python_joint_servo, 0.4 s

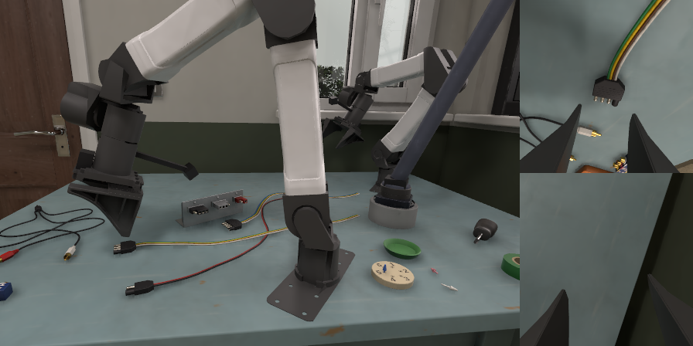R joints -28 -35 135 66 64 80, 257 -274 132, 39 30 -87, 90 -31 30, 75. L joints -21 8 112 45 101 37, 367 423 48, 17 26 -95, -86 51 -2, 46. Camera -74 677 262, 53 -81 -25, -84 -55 2
right.servo_j([-0.485, -0.606, 2.364, 1.152, 1.110, 1.401])
right.gripper.move(0.075)
left.servo_j([-0.366, 0.146, 1.953, 0.779, 1.754, 0.646])
left.gripper.move(0.046)

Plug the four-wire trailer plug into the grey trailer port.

left.servo_j([-0.360, 0.152, 2.012, 0.687, 1.765, 0.650])
